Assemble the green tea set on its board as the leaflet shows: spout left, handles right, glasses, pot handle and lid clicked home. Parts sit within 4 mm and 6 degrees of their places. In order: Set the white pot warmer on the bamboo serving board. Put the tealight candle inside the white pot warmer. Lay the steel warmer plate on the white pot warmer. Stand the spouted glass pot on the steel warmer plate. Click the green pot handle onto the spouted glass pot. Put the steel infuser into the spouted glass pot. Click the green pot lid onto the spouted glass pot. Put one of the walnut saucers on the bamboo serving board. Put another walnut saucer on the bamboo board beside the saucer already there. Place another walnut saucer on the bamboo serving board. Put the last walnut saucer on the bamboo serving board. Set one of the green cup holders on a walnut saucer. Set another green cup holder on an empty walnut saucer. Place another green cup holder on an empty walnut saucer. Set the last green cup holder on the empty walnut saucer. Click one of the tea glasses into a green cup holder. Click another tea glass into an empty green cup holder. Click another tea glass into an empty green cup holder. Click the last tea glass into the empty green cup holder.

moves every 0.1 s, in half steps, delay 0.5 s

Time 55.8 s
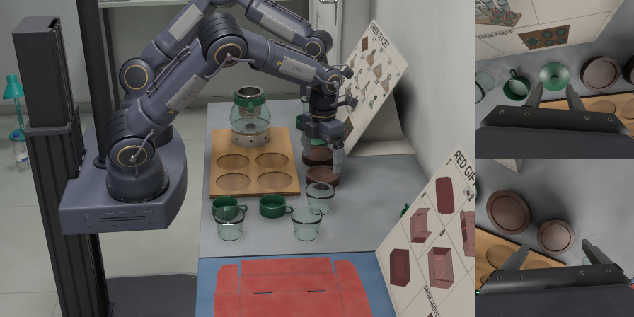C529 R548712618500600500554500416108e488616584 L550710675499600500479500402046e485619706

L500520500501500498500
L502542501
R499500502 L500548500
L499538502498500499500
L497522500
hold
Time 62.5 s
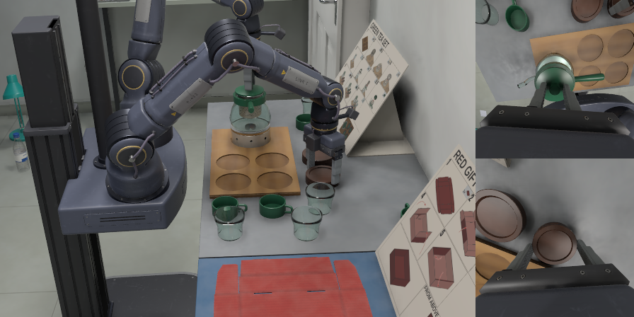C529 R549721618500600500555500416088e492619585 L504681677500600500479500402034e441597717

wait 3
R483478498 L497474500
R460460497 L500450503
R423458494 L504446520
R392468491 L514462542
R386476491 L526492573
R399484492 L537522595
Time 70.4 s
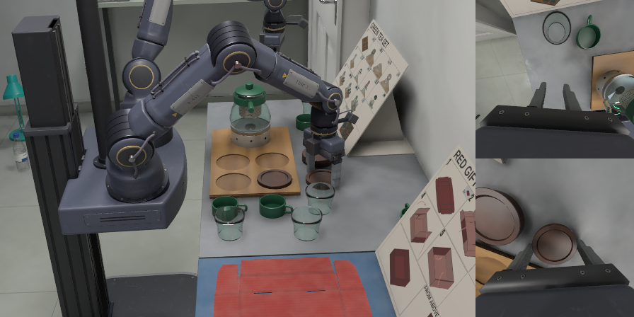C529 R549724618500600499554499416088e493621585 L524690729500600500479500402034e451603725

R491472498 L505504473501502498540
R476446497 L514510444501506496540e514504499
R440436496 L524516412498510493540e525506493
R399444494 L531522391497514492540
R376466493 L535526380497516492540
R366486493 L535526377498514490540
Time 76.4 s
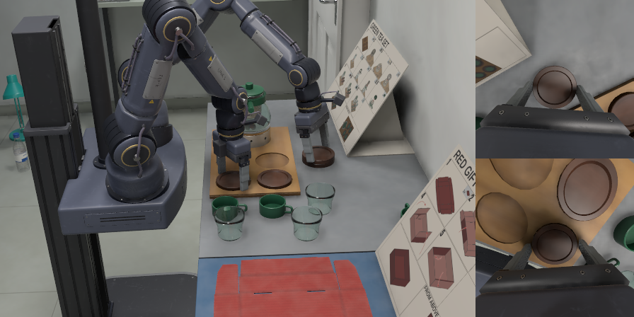C529 R490721615500600500554500416096e460600576 L549720646517598488447499415088e487619695

R558424418 L449404498
R549436428 L409438495
R536464449 L380462492
R522492471498500499500 L372474492
R509504487 L366480493
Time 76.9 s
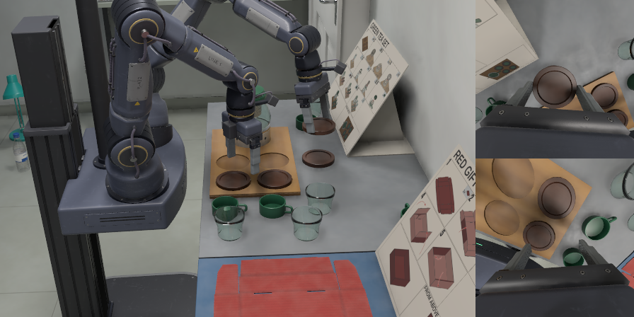C529 R501700602500600500554500416096e444598567 L549692646518598488447499415088e477610698

L362480494
L368480494
L375486492
L405518494
L436554497
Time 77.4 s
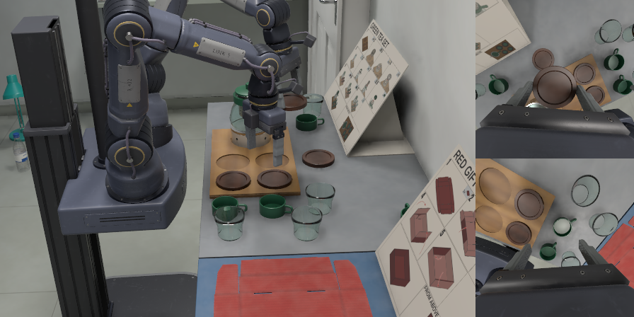C529 R511690588500600500555500416096e443598566 L523678644518598488447500415088e455599705

L469596499
L487620499
L497622500
L497610500e563514454
L497582500
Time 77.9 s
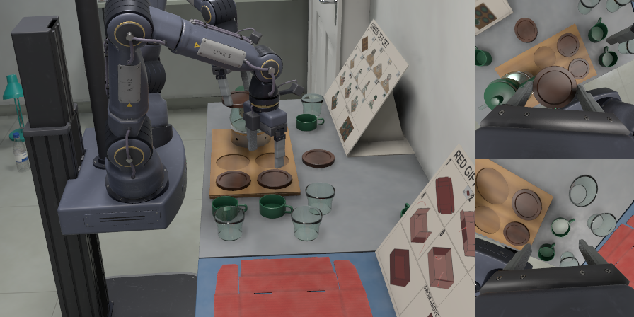C529 R511690587500600500554500416096e443598566 L493678642518598489447500415088e441596710

L497554500
L499528502
L499514502
L499506502
R499498502
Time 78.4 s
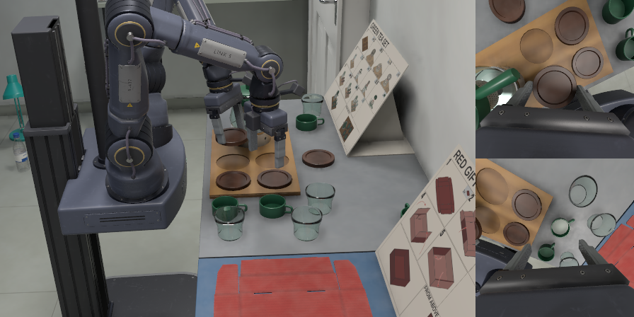C529 R511690587500600500554500416096e443598566 L490707642517598489447500415088e455598700

hold
hold
hold
hold
hold
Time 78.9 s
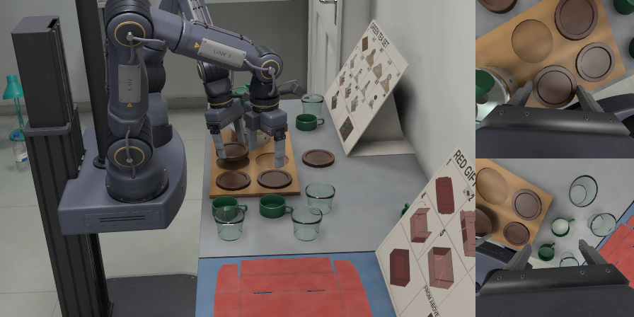C529 R511690587500600500554500416096e443598566 L490713642518598489447499415088e457599698

L497514500500502500500
L498530499
L498530499
L497522500501500498500
L496516502
L499512502
L499506502
hold
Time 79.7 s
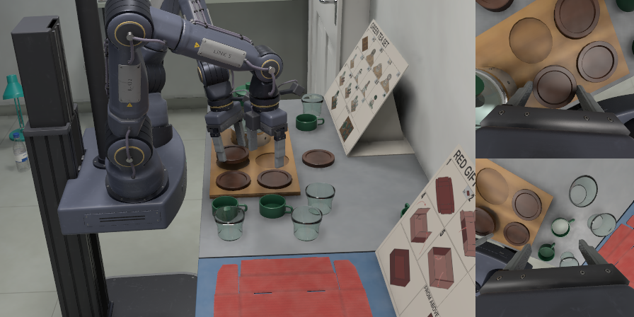C529 R511690588500600500554500416096e443598566 L490717642517598488447499415088e460600694

hold
L499500502500500500510
L499500502500500500508
hold
hold
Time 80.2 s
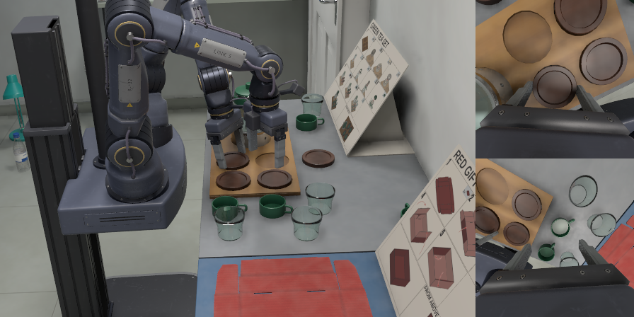C529 R511690588500600500554500416096e443598566 L490720642518598489447500415088e461600691

L500496500
L500474500
R500500506500498500512 L497444500
R512506523501484498500 L499410502
R529514546504466495500 L499388502
R548524570505446494500 L499376502
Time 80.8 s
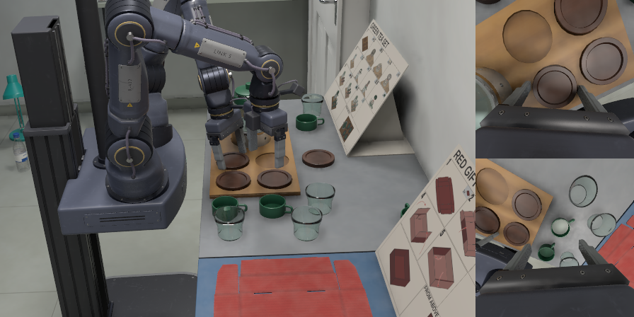C529 R511690587500600500554500416096e443598566 L490721642518598489447500415096e461600692

R560532589507432492500 L499376502
R564534600508424494500 L506382508502496501500
R564534603510422495500 L516396519503490503489
R564536603511422496500 L541428544503478505500
R564536600511424496500 L566462570502464507500
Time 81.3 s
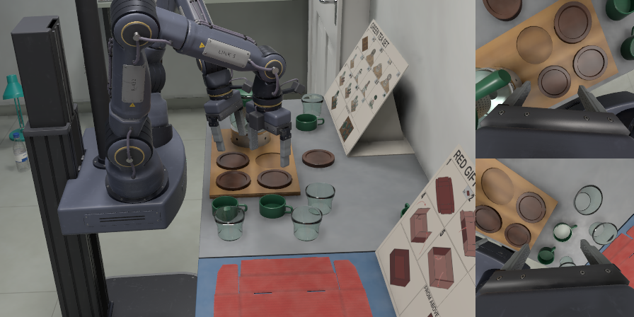C529 R515692594502600502568500426108e451599568 L490700642518598489447500415096e448596706

R564534600510424498500 L581484586503456508500
R562534599511426499500 L583492591503454508500
R556532591510430501500 L583508591503454508500
R548530579510438501500 L581524589503454508500
R532526554507458501500 L578540584502458507500
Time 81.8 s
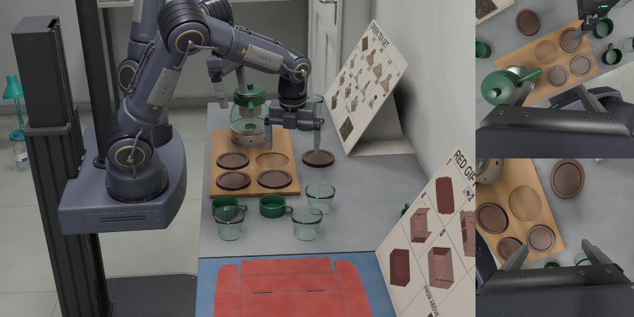C529 R532702620500599511599501487108e477609575 L497675648516598492457500410096e441596713

R519524533504476501500 L575554581501458508500
R508516515501488498500 L572566576499460507500
R503510505 L567574569500464506500
R498504499 L563578568499464504500
R498502499500500500500 L561580564499466504500
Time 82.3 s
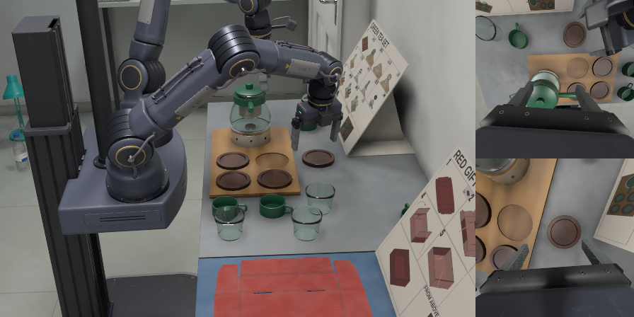C529 R546710642491598517590501544108e496624585 L517676670510599499493500400085e448598712

L555574558499470504500
L543562545499476504500
L528544529499484502500
L514530515500492500500
L505516504
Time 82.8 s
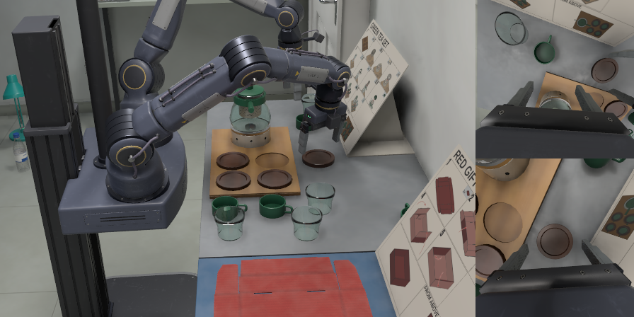C529 R549714647489598517584500554108e500630588 L538696692502600501532500405085e469607711

L500508500
hold
L497502500
hold
hold
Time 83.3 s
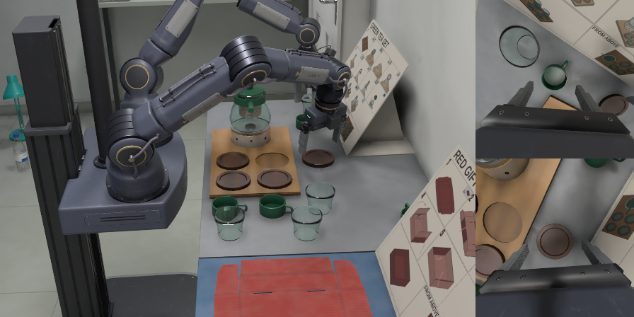C529 R549714647489598517584500554108e500630588 L546710701499600500546500411085e478614712

hold
R497518500
R497538500
R497544500
R497534500
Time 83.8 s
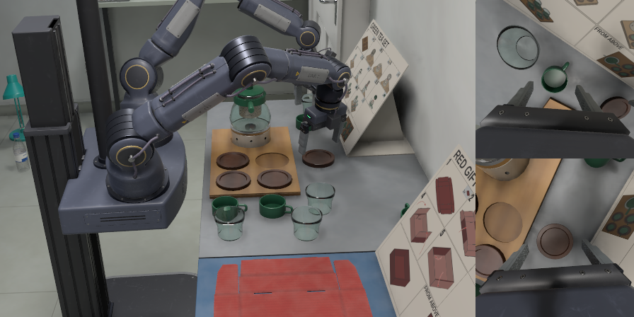C529 R549714647489598517584500554108e500630588 L546711701499600500546500411085e478614712

R497518500
hold
hold
R498498499500500500473
hold
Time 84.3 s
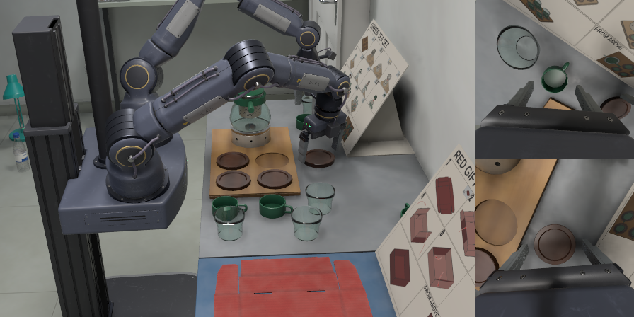C529 R549722647489598517584500554108e502633589 L546711701499600500546500411085e478614712

hold
hold
hold
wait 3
R497498500500500500491
hold
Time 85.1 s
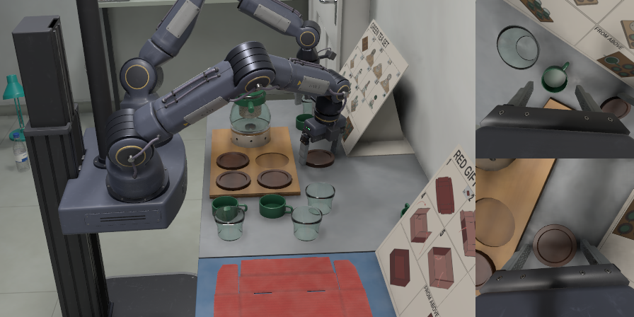C529 R549723647489598517584500554090e503633589 L546711701499600500546500411085e478614712

hold
R487474497e492490488
R468450494
R430442489
R393450486
R380466483
R391482485
R417496489
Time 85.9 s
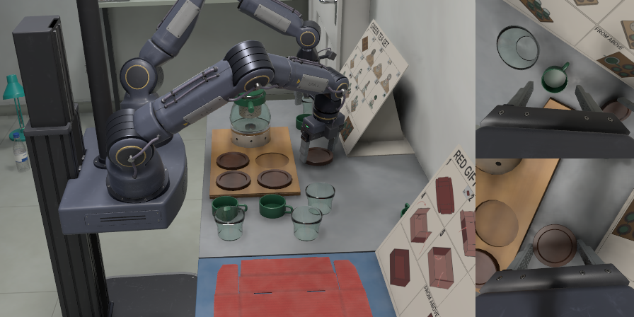C529 R546718646489598517584500554088e500630587 L546711701499600500546500411085e478614712

R450504494
R474508496
R489508498
R496506499
hold
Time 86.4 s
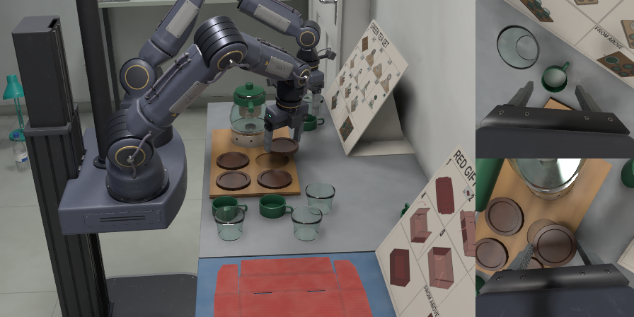C529 R520711643489598517584500554088e486615578 L546710701499600500546500411085e478614712

hold
hold
hold
hold
hold
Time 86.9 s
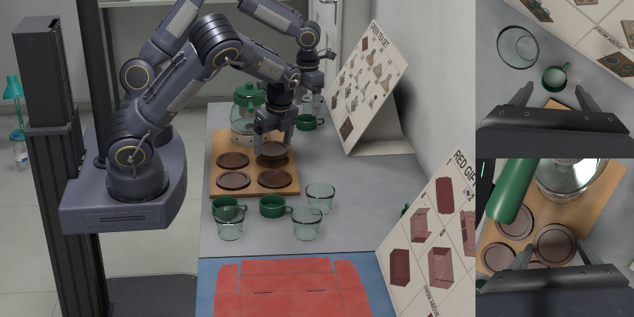C529 R517713642488598517584500554088e485614578 L546711701499600500546500411085e478614712

R500516500 L500522500498498499500
R500530500501500498500 L499544502
R497532500 L499552502
R497520500 L498542499
R498514499 L497522497
R498514499 L497506500
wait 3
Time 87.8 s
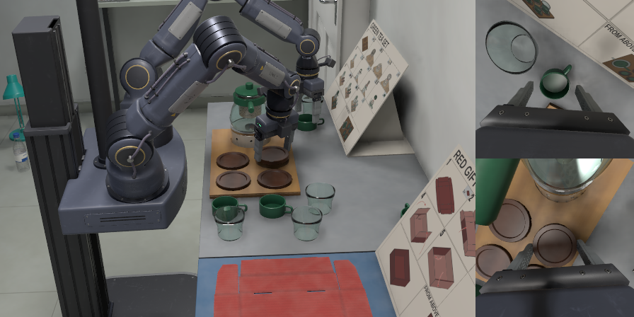C529 R517718643489598518584500554088e487616579 L546719701500600499547500412085e482617712

R498500499500500500510 L498498499501498498471
R498500499500500500508
hold
hold
hold
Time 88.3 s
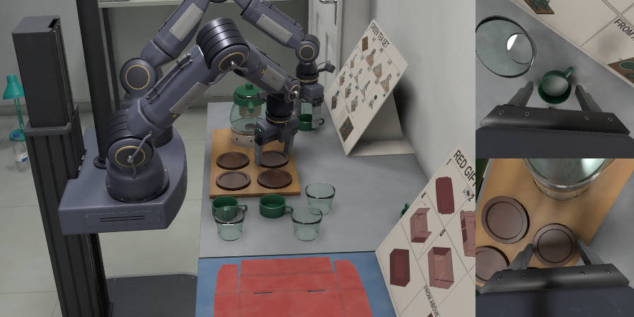C529 R517721643489598518584500554088e488617579 L546721701500600500547500412085e482618712

hold
hold
hold
L498500499500500500492
hold
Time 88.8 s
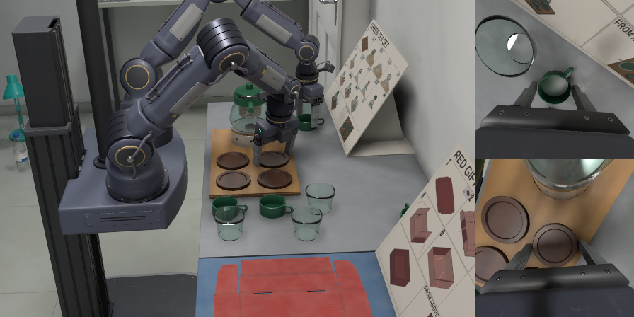C529 R517721642489598518584500554096e489617579 L546721701500600500548500412064e482617712

hold
R497472495500502500500 L493474486500508500500
R495446485498508499500 L488452468500516500500
R482436453497528497500 L474446430500534500500
R471442417494550498500 L462458398500552500500
R465450393491564498500 L456472377500562500500
R462456385491568498500 L456482374500564500500
R462460382490570499500 L457488373499564502500
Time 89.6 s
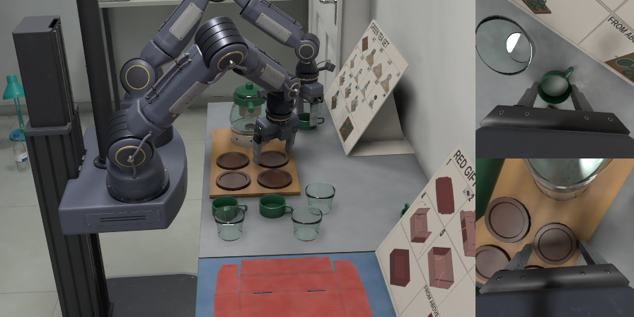C529 R517715641490598518585500552096e485614578 L546716698501600500543500410063e480615711

R460460381490570502500 L455488371499564502500
R460462381490570502500 L456490374500564500500e513506461
R457460378489572504500 L454488373498564499500
R456460380490572505500 L454488373498564499500
R458460381492572506500 L454490373500564500500
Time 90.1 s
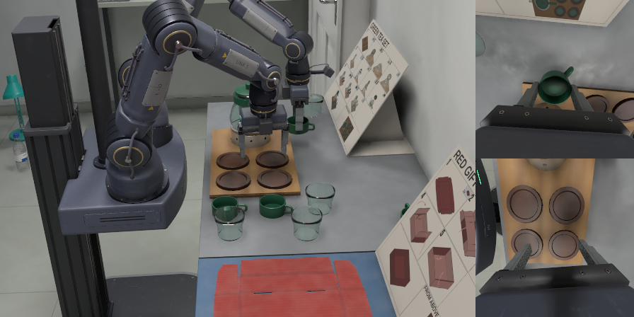C529 R508702614501599514600499499096e456601567 L535709667500600500490500401063e477611702

R461464387492566506500 L459490382500560500500
R465468400492558506500 L464492398499552502500
R474486430495542506500 L474500427497536500500
R484504460496524505500 L484508457498522499500
R492508482497512503500 L490510481500512500500
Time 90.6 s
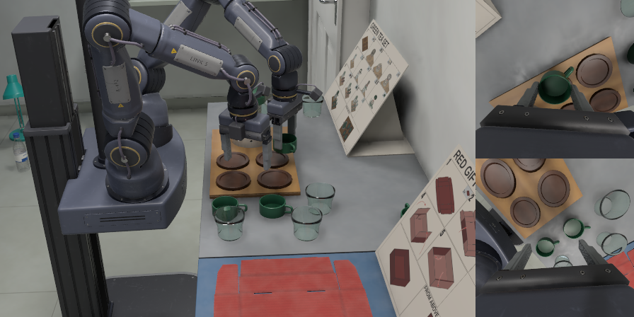C529 R498692583504600505579500439096e428597565 L524707633500600500436500423063e480613688

L495508493
hold
R499498502 L499502502
hold
hold
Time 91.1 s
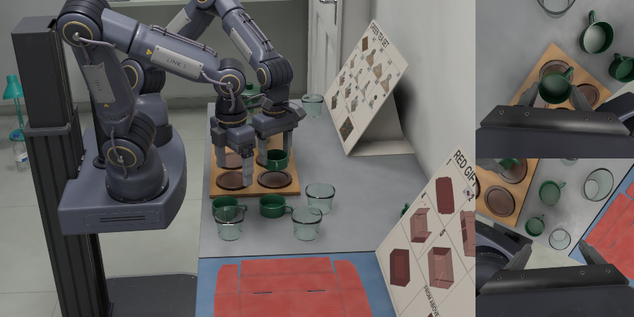C529 R492690567500600500555500416096e421597566 L518708615500600500416500446063e483617678

hold
hold
hold
hold
hold
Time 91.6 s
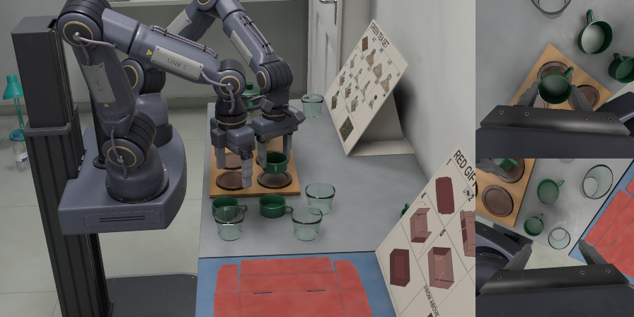C529 R492690566500600500555500416096e421597566 L518708615499600500416499446063e483618678

L499498504
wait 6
L497514500500500497500
L497530500
L497532500
L497524500498502499500
L497516503
L497512503
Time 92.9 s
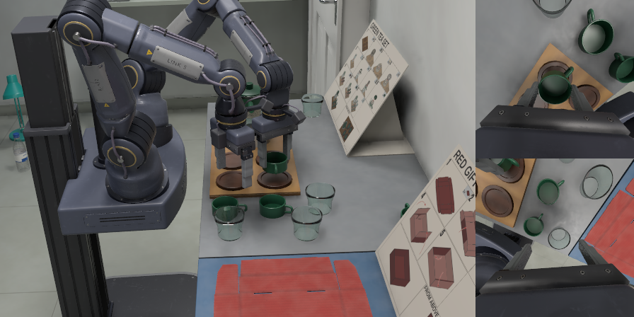C529 R492690566500600500555500416096e422597566 L518709615500600500416500446063e483618678

L499508502
hold
hold
L499500502
L499498502500500500511
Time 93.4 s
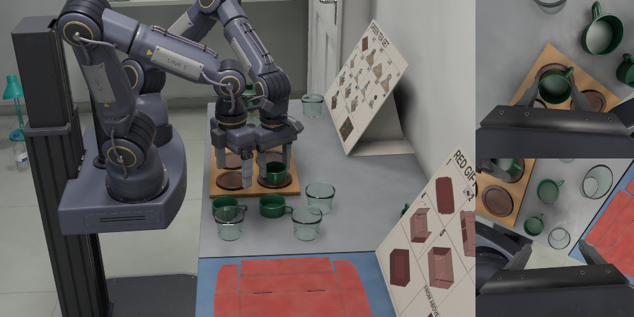C529 R492690566500600500555500416096e422597566 L518716615501600499415501447063e485619676

hold
hold
hold
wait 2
L499494502
L499474507
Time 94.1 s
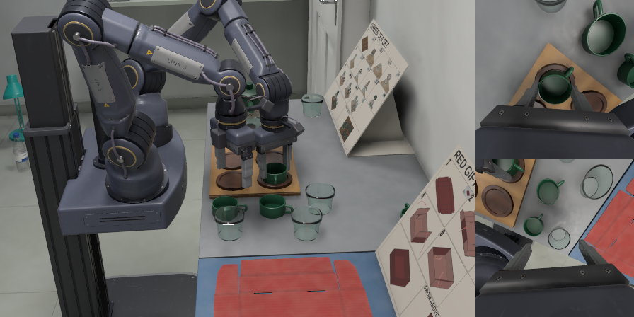C529 R492690566500600500555500416096e422597566 L518716615501600500415500447063e485620676

R502500504500500500489 L501450517500498500500
R515512516500504500500 L510432546500492500500
R536528531498508499500 L520432578500488500500
R560546550498514499500 L529446604500486500500
R577560561500518500500 L531462617500484500500
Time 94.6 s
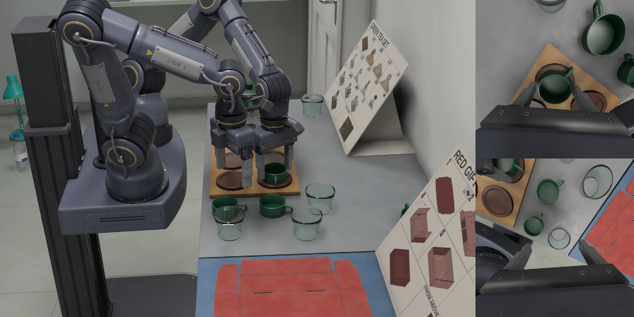C529 R492690566500600500555500416096e422597566 L518715615501600500415500447074e484619677

R575560560500516500500 L530474618500484500500
R562552551500514497500 L528476617500484500500
R541540535500510497500 L524476622502484501500
R523530520501506498500 L519476622502484501500
R509518508 L513474625500484500500
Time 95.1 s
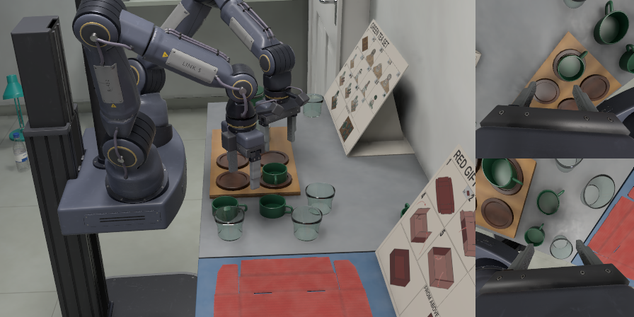C529 R502697574500600500548500412085e440598563 L523700633501600499421501439074e478611693

R502510504 L506474624501484498500
R499504502 L500476622501484498500
L496478621500482500500
L489476626500482500500
L483476626502484501500
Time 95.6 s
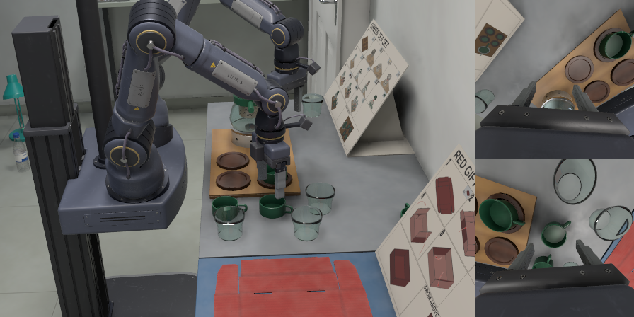C529 R514709584500600500539500408085e456602564 L529694665501600500430500428074e469606710

L480476621502484501500
L480478621500484500500
L480490615501484498500
R497500500 L481506598500486500500
L489522562502492501500
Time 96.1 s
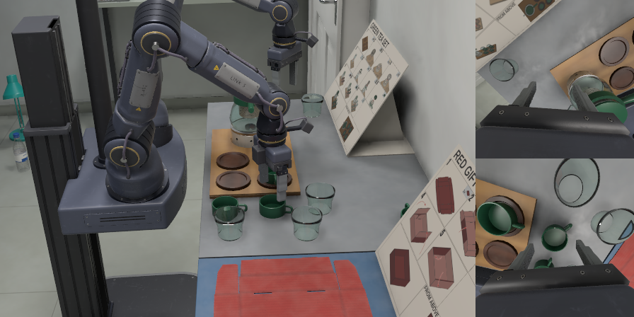C529 R515710584500600500539500408085e457602564 L529688698501600500442500418074e456603721

L494528532502496501500
L498520509
hold
hold
hold
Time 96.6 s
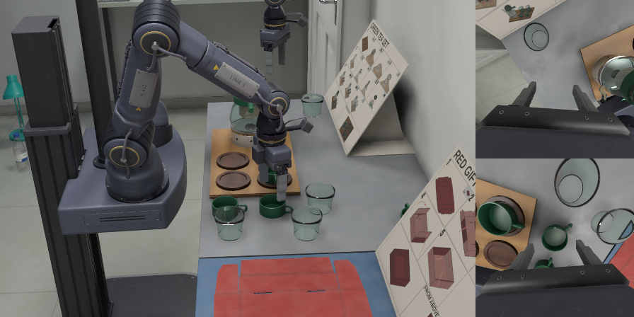C529 R515710584500600500539500408085e457602564 L524686726501600499454500411074e449603726

hold
hold
L497498497
L498498496
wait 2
L497500500
R498502499
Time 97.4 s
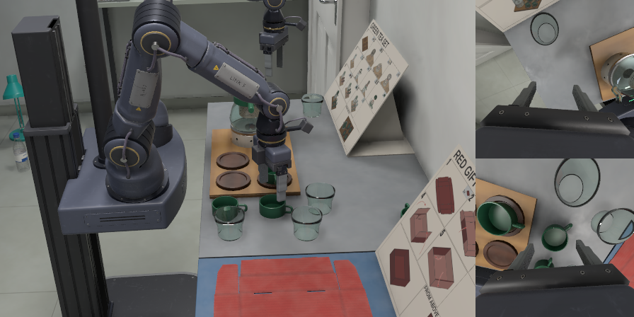C529 R515710584500600500539500408085e457602564 L524690729500600500454500411074e450603727

R498522499
R498544499
R498548499
R497542497
R497524500
hold
